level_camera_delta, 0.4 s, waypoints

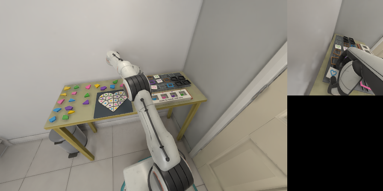R -86 568 822, -1 95 31, 100 -1 7, 29, tips 23 31 155, 23 101 156, 9 62 105, -14 57 94, -30 55 85. Base. Camera 602, 0 70 72, 100 0 0

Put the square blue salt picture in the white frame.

R497518505500501500499t500500500i500500500m500500500r500500500l500500500
